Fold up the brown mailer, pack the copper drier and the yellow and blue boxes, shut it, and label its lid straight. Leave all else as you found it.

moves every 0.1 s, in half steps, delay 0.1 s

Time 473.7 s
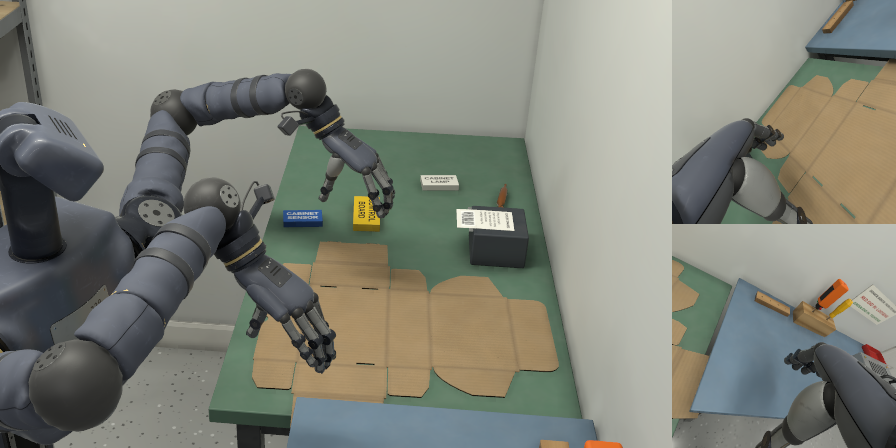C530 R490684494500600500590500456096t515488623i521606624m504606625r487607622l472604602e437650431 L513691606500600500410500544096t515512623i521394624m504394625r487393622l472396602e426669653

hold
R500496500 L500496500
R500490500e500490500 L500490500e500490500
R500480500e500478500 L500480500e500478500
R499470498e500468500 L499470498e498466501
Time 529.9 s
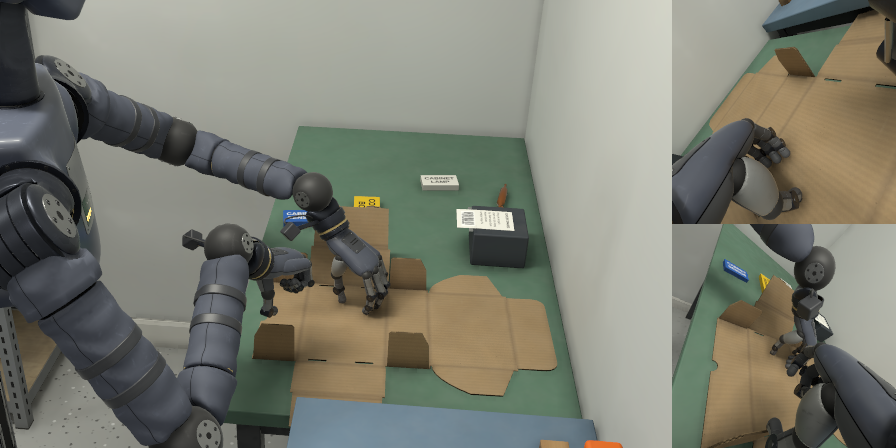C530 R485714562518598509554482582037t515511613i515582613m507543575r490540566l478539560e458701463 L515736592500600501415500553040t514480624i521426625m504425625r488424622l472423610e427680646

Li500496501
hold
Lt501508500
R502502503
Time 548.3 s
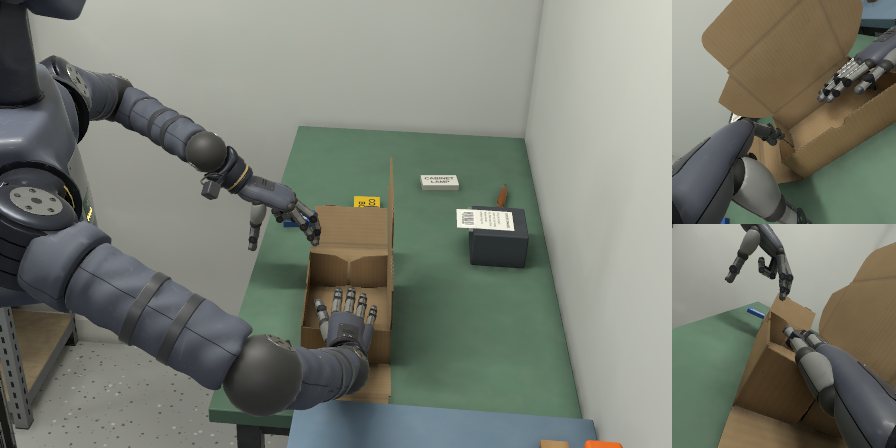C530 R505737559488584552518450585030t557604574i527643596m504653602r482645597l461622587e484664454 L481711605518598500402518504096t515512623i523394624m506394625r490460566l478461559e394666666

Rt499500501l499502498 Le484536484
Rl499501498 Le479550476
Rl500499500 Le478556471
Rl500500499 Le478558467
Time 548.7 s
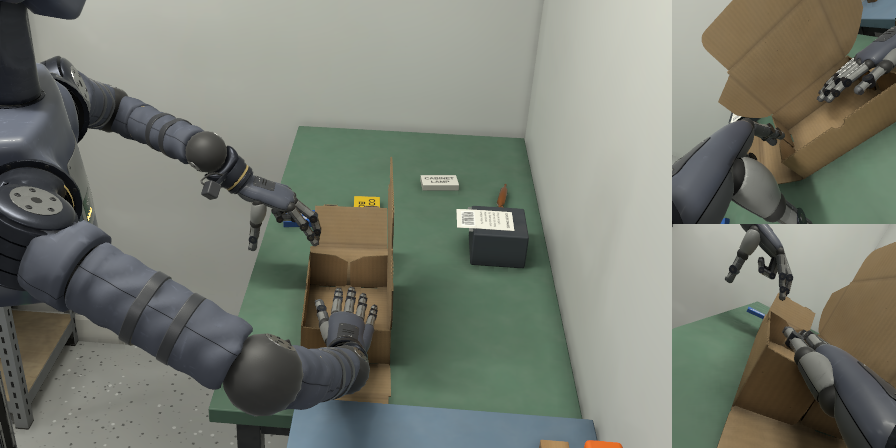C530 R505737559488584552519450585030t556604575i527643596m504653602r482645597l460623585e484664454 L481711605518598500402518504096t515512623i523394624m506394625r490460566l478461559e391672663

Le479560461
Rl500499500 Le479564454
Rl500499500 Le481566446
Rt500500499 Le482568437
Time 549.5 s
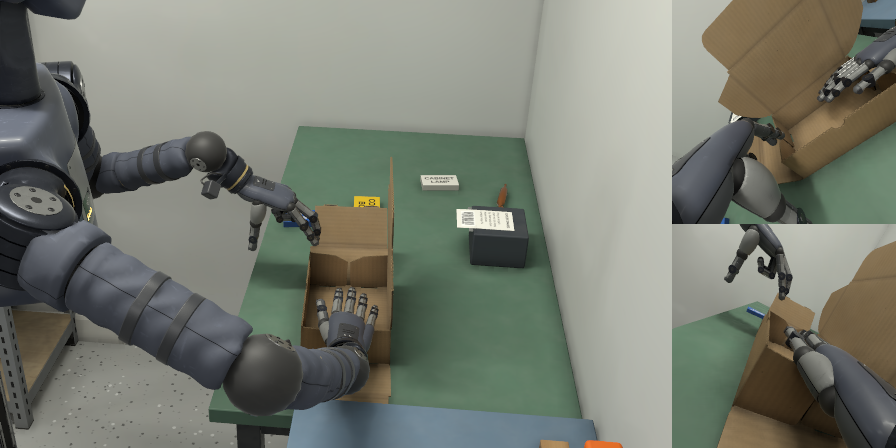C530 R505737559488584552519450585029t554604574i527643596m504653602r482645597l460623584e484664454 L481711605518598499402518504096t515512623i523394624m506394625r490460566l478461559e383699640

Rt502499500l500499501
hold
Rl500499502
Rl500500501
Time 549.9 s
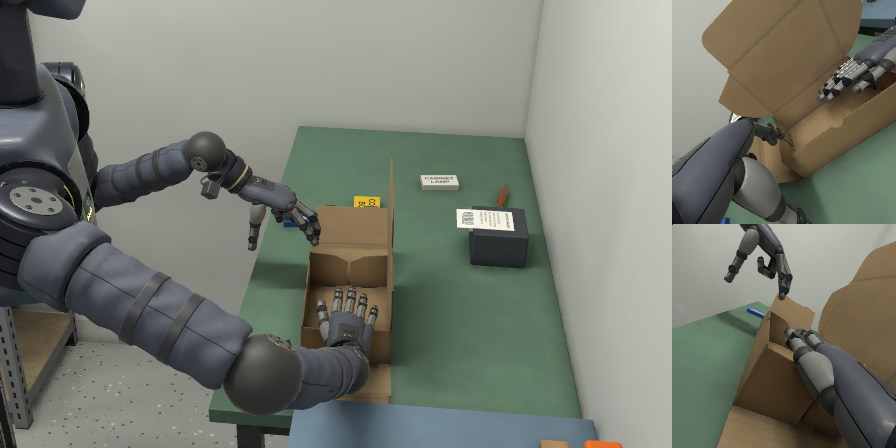C530 R505737559488584552519450585029t553604574i527643596m504653602r482645597l460622585e484664454 L481711605518598500402518504096t515512623i523394624m506394625r490460566l478461559e383703635

Rt503499501 L501504519499500496500t500493501i500511501m500507500
Rt504499501l499500500 L492510560499500488500t500488501i500516501m500512500
Rt502499501 L487514593499500481500t500486501i500514501m500512500e407462526
Rt501499500 L484516602499500477500t500487500i500511500m500512500
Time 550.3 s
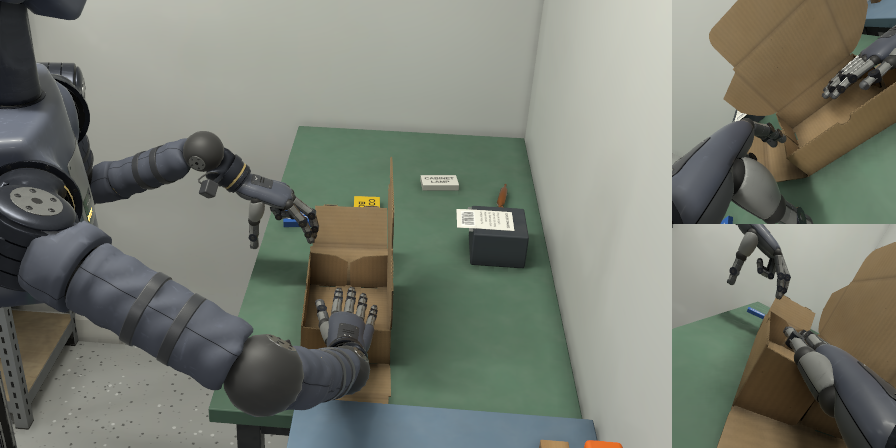C530 R505737559488584552518450585030t556604574i527643596m504653602r482645597l460623585e484664454 L480712610522598500402522504089t515506624i523404625m506400625r490460566l478461559e377700637

L484516602499500477500t500494500i500505500m500510500
Rt501500500 L486516601500500478500t500494500i500504500m500505500
Rt501500500l500500499 L497524593500500478500t500498500i501500500m501500500
Rt502500500 L521548575499500477500t500493500i500503500m500501500
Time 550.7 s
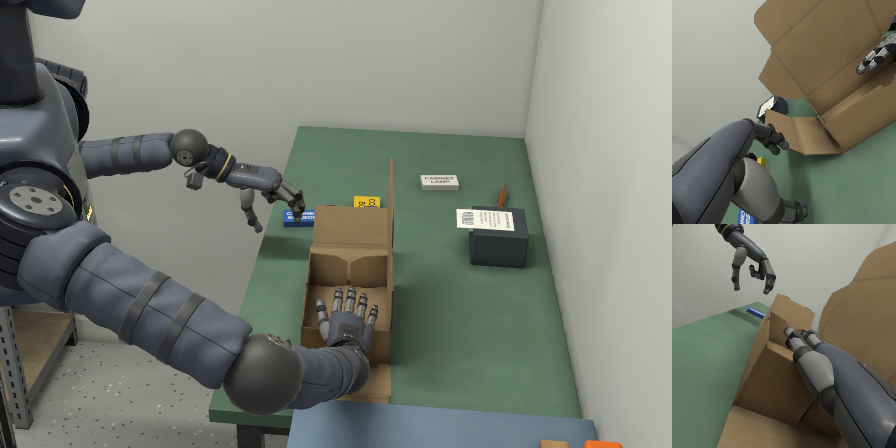C530 R505737559488584552519450585030t555604574i527643596m504653602r482645597l460623585e484664454 L476715632538593499407538504066t515495624i523414625m506413625r490460566l478461559e358689643

Rl501500500 L550554550498498479500t500498500i500501500m500502500
Rl501499501 L582536522499498488500t500495500i500502500m500503500
Rl501499502 L602516502t500501500i500499500
L609508494
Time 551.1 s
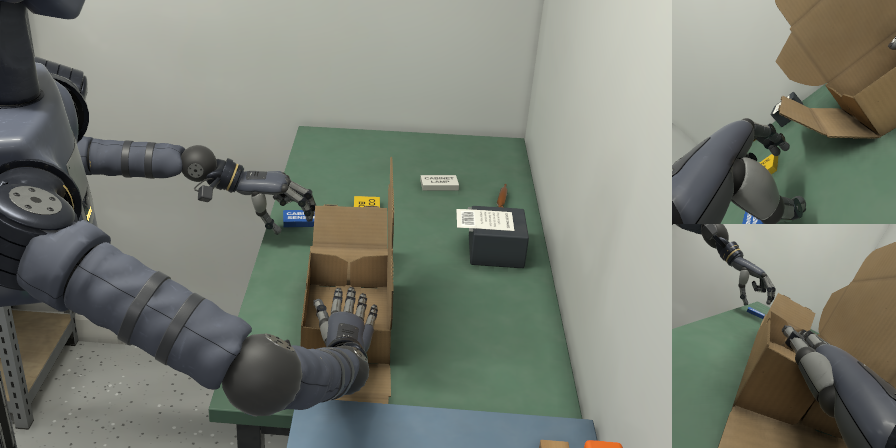C530 R505737559488584552519450585030t557604574i527643596m504653602r482645597l460623585e484664454 L486723644550587498414550503061t515490624i524416625m506414625r490460566l478461559e362687647

L609508494
Rt500500501 L609508494e605534481
L589506482t500501500
Rl499500500 L547500455
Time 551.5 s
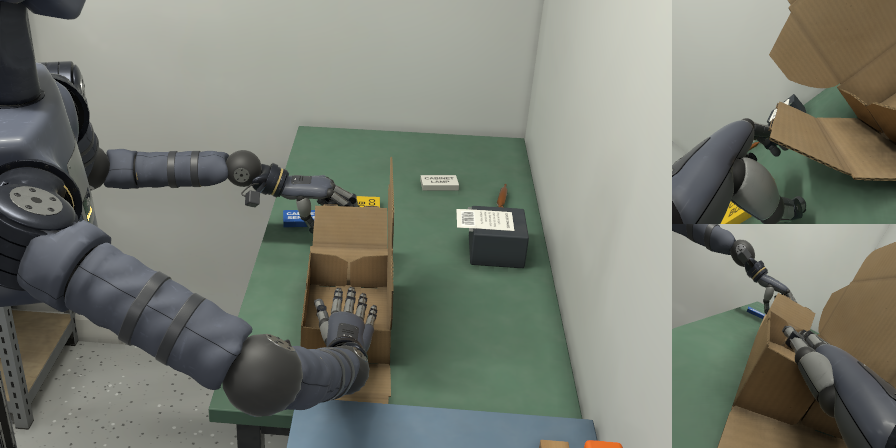C530 R505737559488584552519450585030t557604574i527643596m504653602r482645597l461623586e484664454 L509725643550587499414550503061t515491624i524415625m506415625r490460566l478461559e385695645

Rt497501500l499500499 L513494436
L499492431
Rt499500500 L500488435
L501478444501500497500
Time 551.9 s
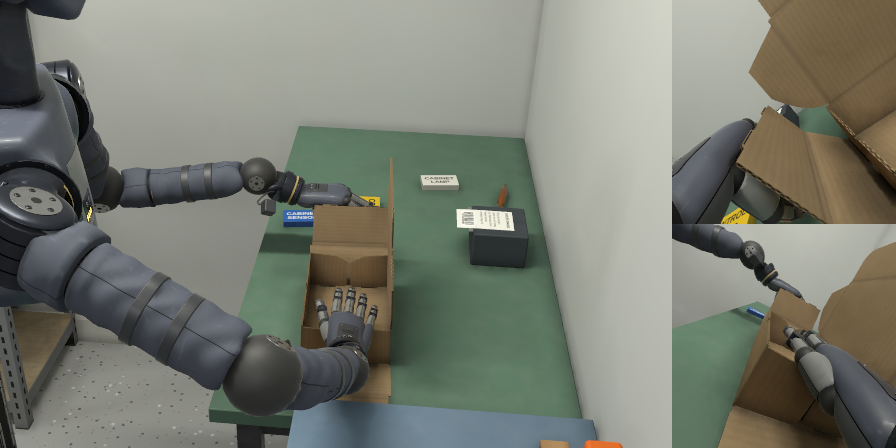C530 R505737559488584552519450585029t554605574i527643596m504653602r482645597l460623585e484664454 L514723631550586499414550503062t515491624i524415625m506415625r490460566l478461559e390703635

Rl500499501 L499470452
Rt501499501 L500470457499502498500
L501472458499506498500
Rl500499502 L502478460501508497500
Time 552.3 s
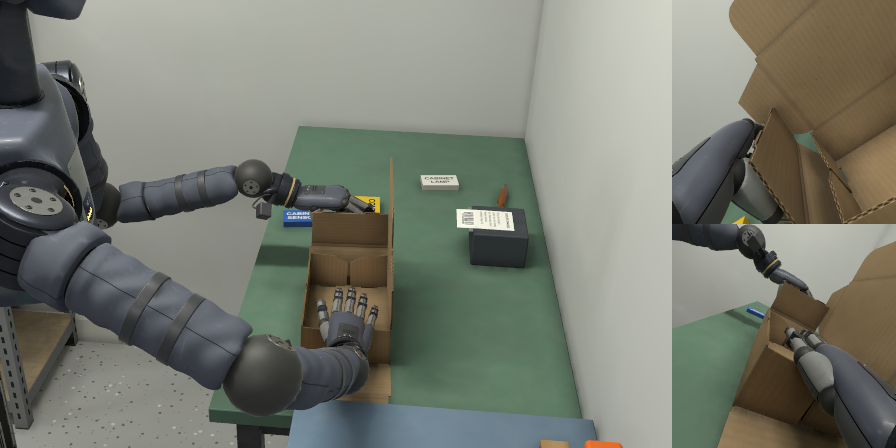C530 R505737559488584552519450585029t553605574i527643596m504653602r482645597l460622585e484664454 L513717620552586498415552503062t515491624i524415625m506415625r490460566l478461559e391707628

Rl501499502 L502488467501514497500
Rl501500501 L504502478500524500500
Rl500501499 L504516488501532504500
Rt502500500 L503522491499534506500t502500500i501500500
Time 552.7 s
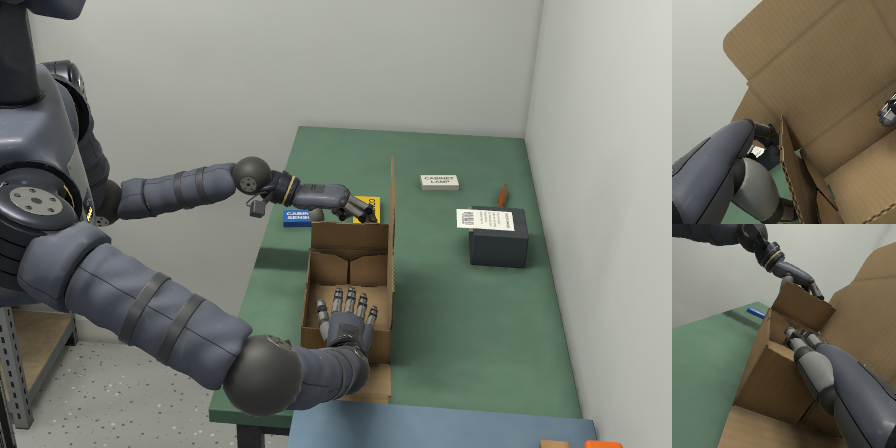C530 R505737559488584552519450585029t553604574i527643596m504653602r482645597l461622586e484664454 L513714613553585493416553513062t514492624i523415625m506415625r490460566l478461559e392705632

L503524491500532507500
Rt503499500 L502524492503532508500e525448555
Rt502499500 L503524493504532509500i501504500
L503520493504532509500i501506500
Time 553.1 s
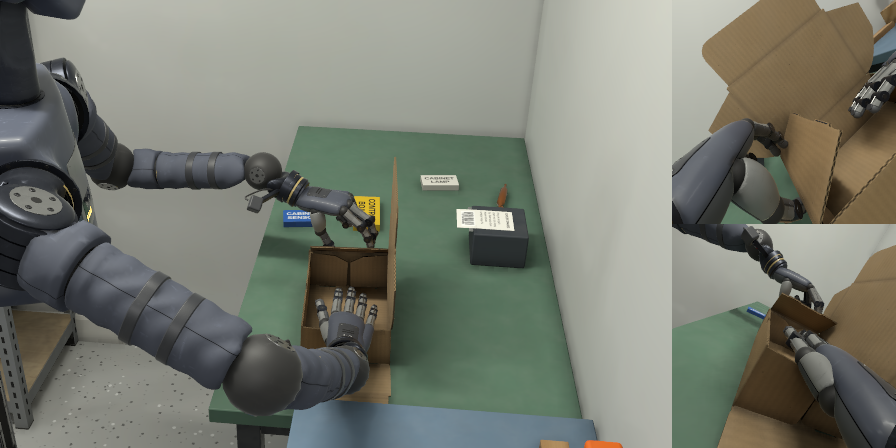C530 R505737559488584552519450585029t555604574i527643596m504653602r482645597l460623585e484664454 L513718611546587482420550534064t515492624i523410625m506415625r490460566l478461559e395693647

L503518493504534509500i502507500
L503516491506534508500t499500500i502508500
L502514489506528508500i501507500
L502512492502516506500
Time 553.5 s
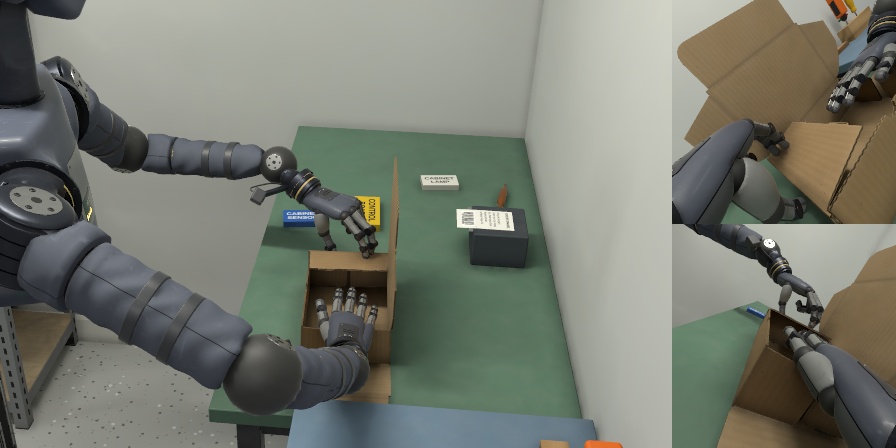C530 R505737559488585552519450585030t555604574i527643596m504653602r482645597l460623585e484664454 L513720609537589475428545553063t516492624i525414625m506414625r490460566l478461559e402687651

hold
Li500502501
hold
Li499501501m501502500
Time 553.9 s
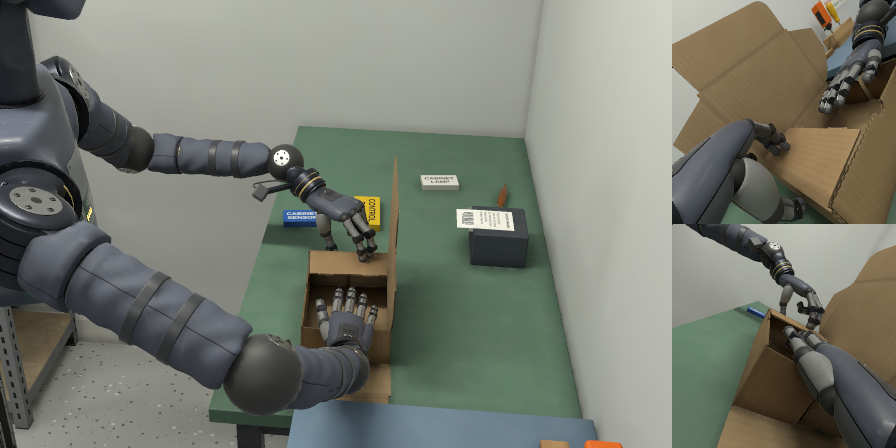C530 R505737559488585552519450585030t555604574i527643596m504653602r482645597l460623585e484664454 L512720609534590473431544557062t515492624i525417625m506414625r490460566l478461559e404687651

hold
Rl499499501 L503510498504506502500t500494500i499505500m500505500
L501514494510518501500i500504499
L498520494514530500500i500503499m500505500
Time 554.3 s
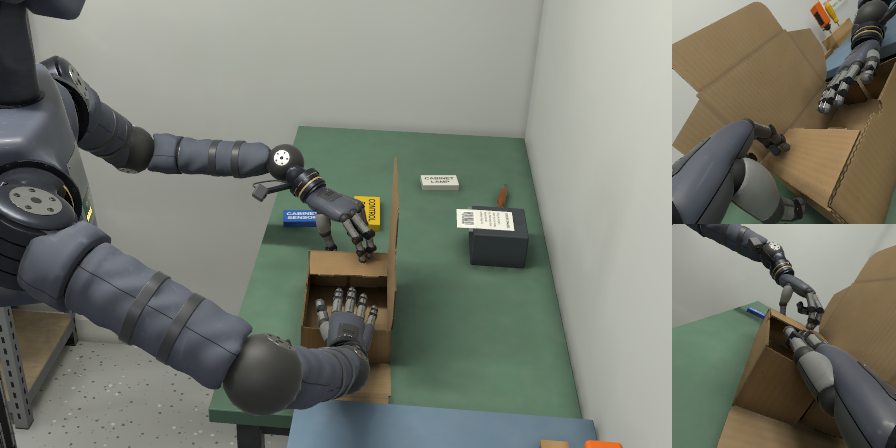C530 R505737559488585552519450585030t555604574i527643596m504653602r482645597l460623585e484664454 L512720608533590473432543559061t515491624i524417626m506414625r490460566l478461559e404687651

L497522492516536502500t500496500i500505500m500505500
Rt501500500 L496524491516536502500t500496500i500505500
Rl501499500 L496524493517534501500t500496500i500499500m501500500
R493532497 L494522494518532498500t501494500i500503500m501503500
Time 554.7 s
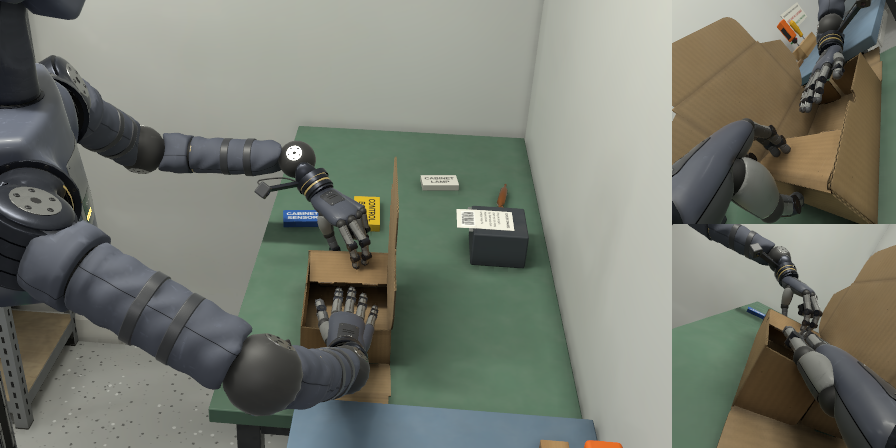C530 R505737559488584552519450585030t556604574i527643596m504653602r482645597l459623585e484664454 L511722607529592475448538577052t515485624i523421626m506416625r490460566l478461559e410687649

R493526497l501500500 L492522496518532495500r500499498l501500499
R493520497l500501499 L492522496520532494500i500506500m500504500l501499498
R496514498 L492522496520532494500r500499498
R496508498l500500501 L492520496518532495500t501496499i500507499m500504499
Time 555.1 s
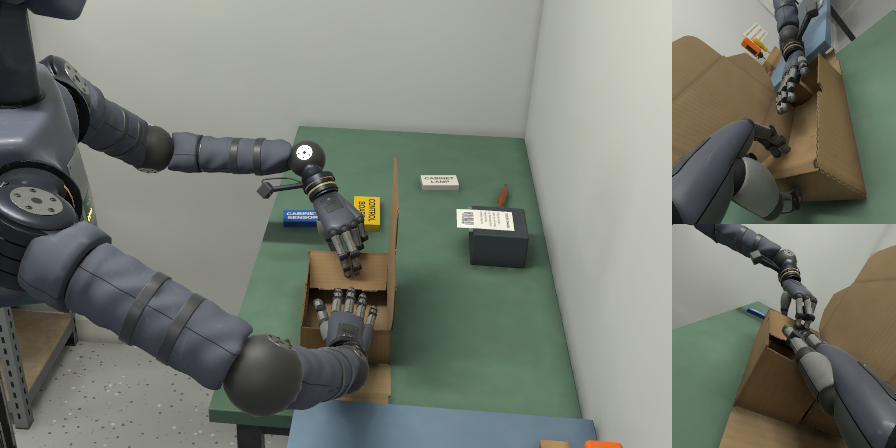C530 R504737559488585552519450585030t557604574i527643596m504653602r482645597l460623585e484664453 L510726607528594480469528591047t514482624i523421626m507418625r490460564l479461558e414686649

R496502498l500500501 L491518497518532495500t501495499r500500499l500500499
R497500499t499500500l500499501 L492516498519526492500
R497500499l499500500 L495512503516514492500t502494500i500504500m500502500
Rt498500500l500500499 L497508507512504492500t502494500i500504500m500503500r500500499
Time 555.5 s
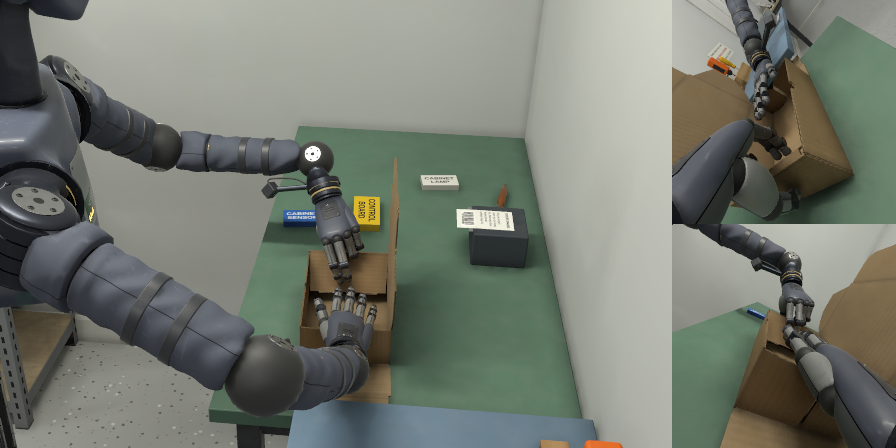C530 R504736559487584552520450585030t557604574i527643596m504653602r482645597l460623586e484664453 L508728606530595486491517598041t514480624i523425625m506422624r490459563l479460557e418685648

Rl500500499 L501508509511500491500t501494500i500505500l500500499
Rt498501500l500499500 L503508508512500492500t501494499i500506499m500503500
Rt502499500l500499501 L501506509509500496500t500495499i500507499m500503500
Rt502499500 L501504509509498499500t500495499i500507499m500504500
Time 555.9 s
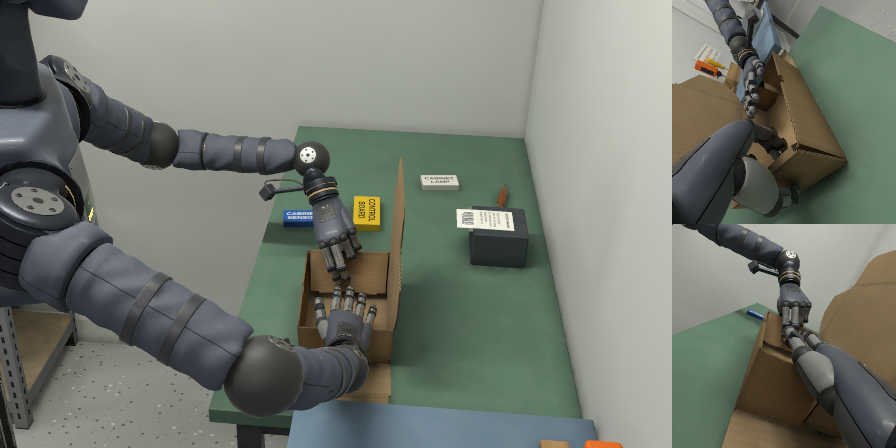C530 R504736559487584553520450584030t555604574i527643596m504653602r482645597l460622585e484664452 L508729608535593494494509599034t515475624i523427625m506425624r490459562l479460556e416684649

Rt500500501 Li500507499
Rt501499501l501499501 Lt500495499i499507499m500503500
Rt500500501 Lt500494499i499508499m500503500
Rt497501500 Lt500493499r500500499
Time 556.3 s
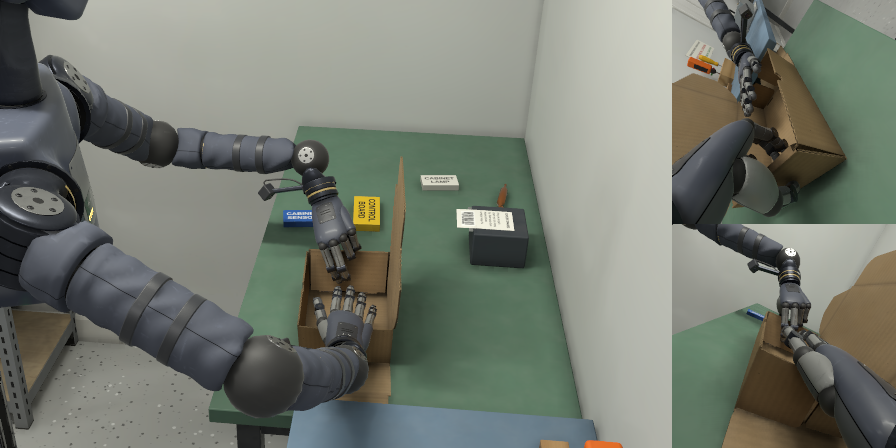C530 R504736559487584553520450584030t557603574i527643596m504653602r482645597l460621586e484664452 L508729609536593497493505600028t515472623i524430625m506429624r490459562l478460556e416684650

Lt500491498i499508498m500503499l500500499
Rt496502499l500501500 Lt500489498i499508498m500504499
Lt500488497i499509498m500504499r500499499
Rt498501499l499501500 Lt500488496m500504499r500499499l501499499
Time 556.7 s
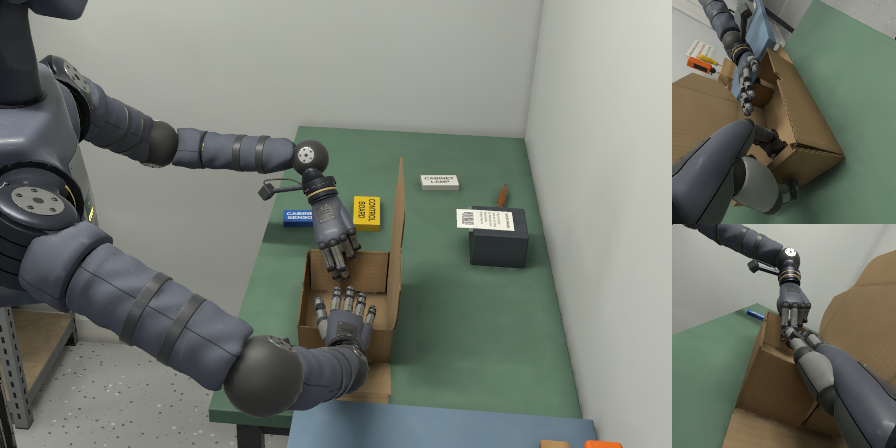C530 R504736559487584553520450584029t554604574i527643596m504653602r482645597l461621586e484664452 L508729609536593498493505600022t515470623i523434625m506432624r490459561l478460555e416684650

Rl499501499 Lt500486496i500508498m500504499r500499498l501499498
Rt499500500l499501498 L502502499t500485495i500508498m500504499
Rt498500500l500498502 Lt501484495m500504499
Rt498500501l499502498 Lt501483494i499507498m499504499
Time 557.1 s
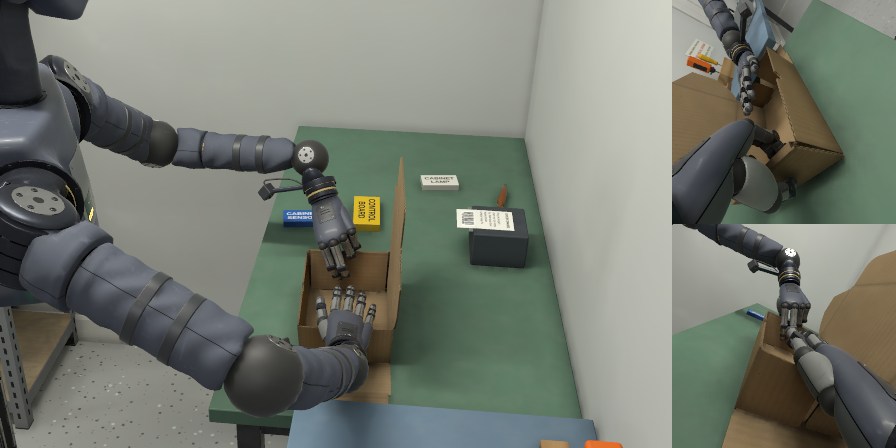C530 R504736559487584553520450584029t553605573i527643596m504653602r482645597l460622586e484664452 L508729610536593498493505600014t515467623i523439624m506437623r490458559l479459554e416683650

Lt501482494i499507498m499504499
Rl499504495 Lt501481494i499508498m500504499
Rt498501500l500502496 L502502499497502499500t501479493i499509498m500505499
L501500502491502501500t501478492i498510497m500506498
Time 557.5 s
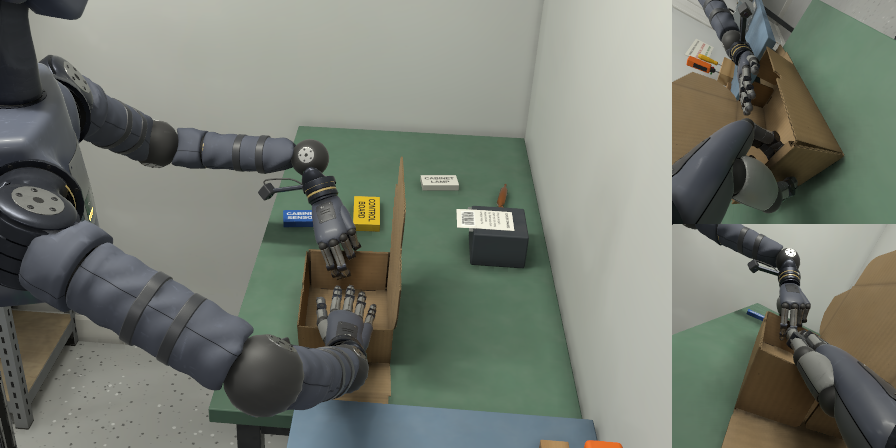C530 R504736559487584553520450584029t551605574i527643596m504653602r482645597l460623586e484664452 L508729610536593498493505600012t515466623i524440624m506439623r490458559l479459553e416683650

Rl501499501 L501500504484500501500t501477491i498512496m499508497
Rl500502496 L501500504481500501500t502476490m500509496r500500499l500500499
Rl500503495 L502500506482500502500t502475490i498512496m500510496
Rl499503494 Lt502473489i498512496
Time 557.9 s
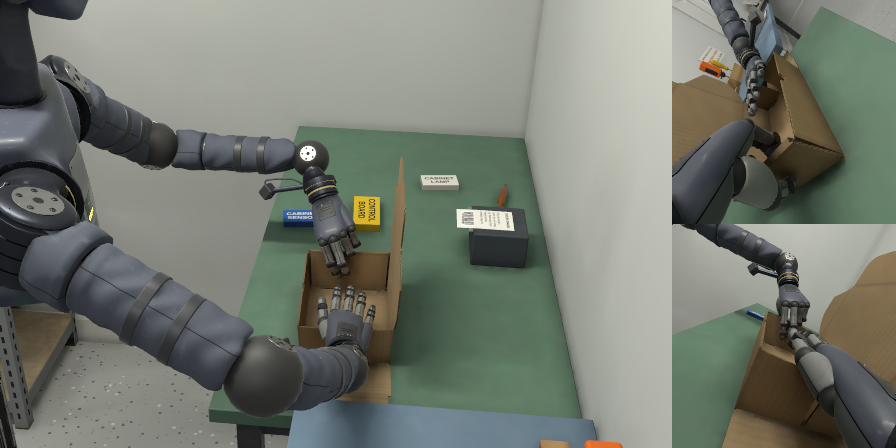C530 R504736559487584553520450584028t550606574i527643596m504653602r482645597l461621588e484664452 L508729610536593489494514599010t515465623i524441624m506439623r490457559l479459553e416685649

Rl499502495 L502500503496498501500t502472488i497513495m499511495
Rt500500501l499502495 Lt503471487i497514494m499512494r500500498l500499499
Rl499502495 Lt503471487i497514494m499513494
Rt501499501l499502494 Lt503470486i498514494
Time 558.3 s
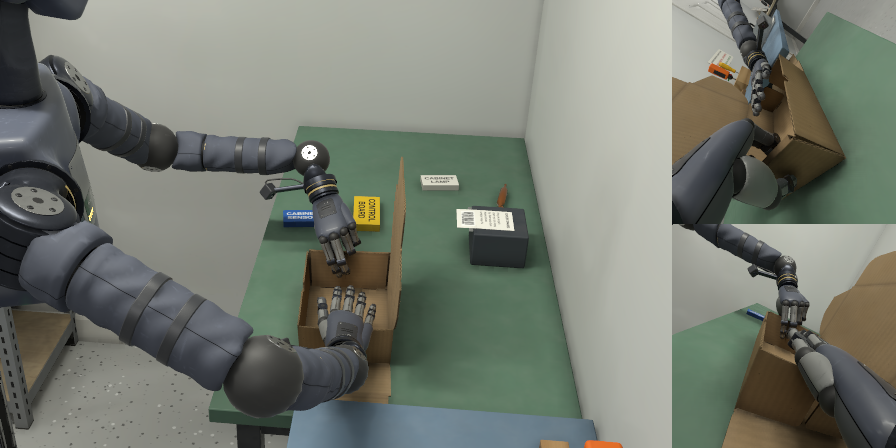C530 R504736559487584553520450584028t550606574i527643596m504653602r482645597l460623585e484664452 L508729611535592485493518598008t515464623i523442625m507440623r490457558l478459552e416685649

Rt499500500l499502494 L500500500497500499500t503469485m499512494
Rt499500500 L501500502488500501500t503468484i498513495m498512493
Rt503498500l500501497 L501500502479500502500
L501500502475500502500m499513493l500500499e503506493
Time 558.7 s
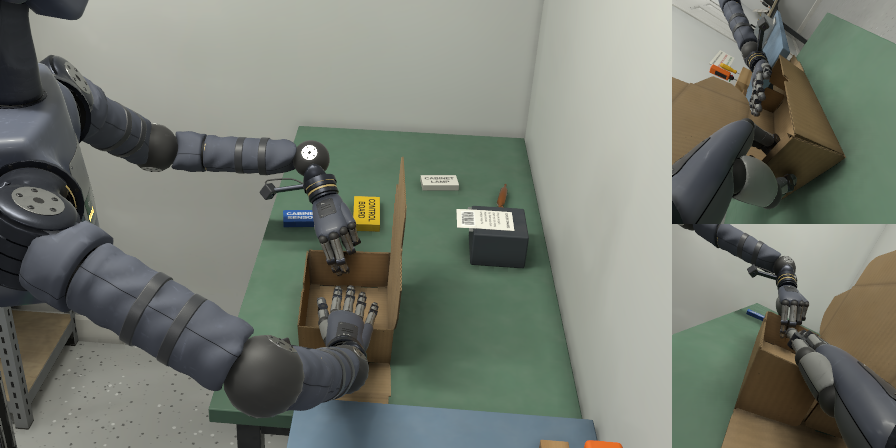C530 R504736559487584553520450584028t551605575i527643596m504653602r482645597l459625580e484664452 L508729611536592483494521598004t515463623i523445624m507442623r490456558l478458552e415685649

Rt504498500l501500501 L501500502477500501500i499512495m500513493
Rt503499500 L501500502484500501500
Rt503499500l500500502
R497506499l500499502 Lt504469485m498515491r499500499
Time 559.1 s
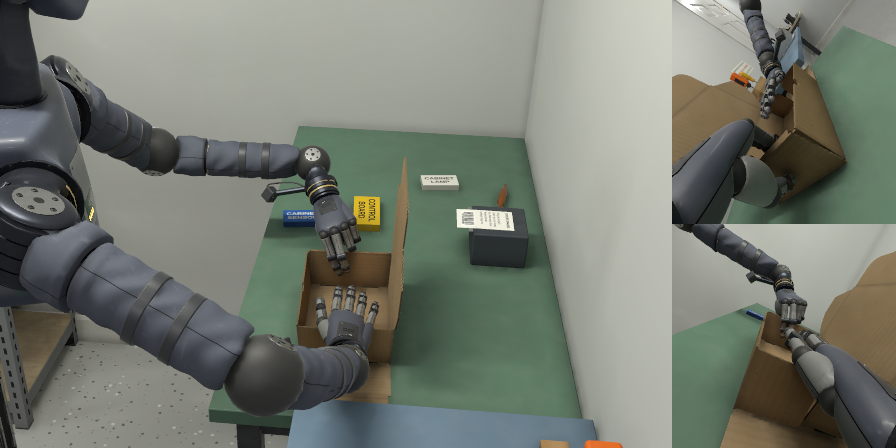C530 R504736559486584553520450584030t554604575i527643596m504653602r482645597l460625580e484664452 L509729611535588469494535593004t514462623i524445625m507441624r490457557l478458551e416687647

Rt500500499l500499503
hold
Rt500500499l500499502 L501500497500500500500
Rt496502499l500498502 L501502497509500499500
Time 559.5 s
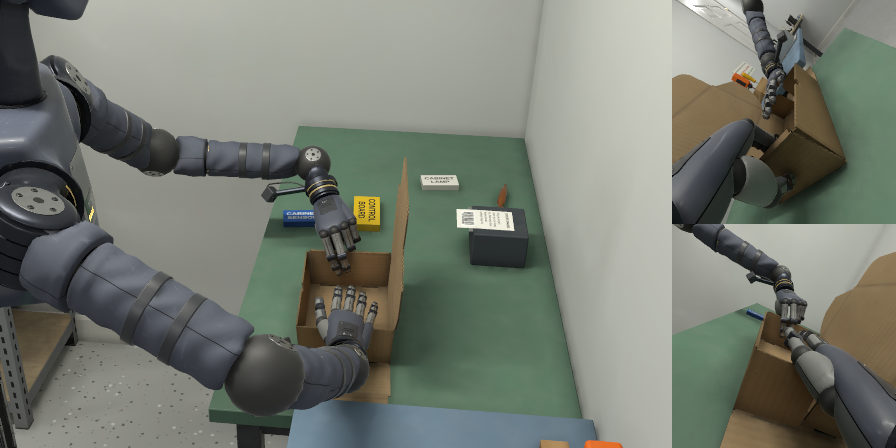C530 R504736559486584553520450584030t554603574i527643596m504653602r482645597l460625582e484664453 L508729611535588469493536593004t514462623i524445625m506441624r490457557l478458551e416687647

Rt503499500l500499501 L499502496521500498500
Rt497502500 L499504496528500498500
Rt501500501 L499506496529500500500t503471486m499517490
Rt500500501l500499501 L499514496520500501500
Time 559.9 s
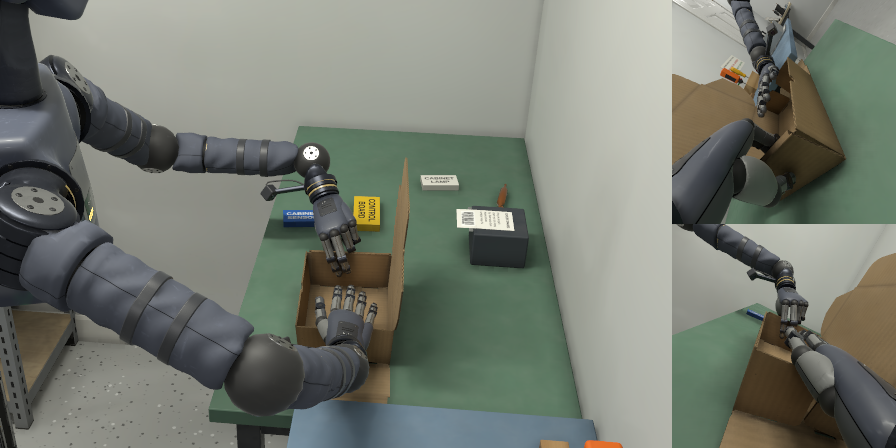C530 R504736559487584553520450584030t554604574i527643596m504653602r482645597l460624584e484664453 L509729611536591480493524597004t515460623i524443625m506440624r490457555l478458550e416685649

Rt498500500 L498522497t503473486i496515493
L499532498
Rl500499502 L499538498
Rt501500500 L497540499t504470484i497516493m496513494
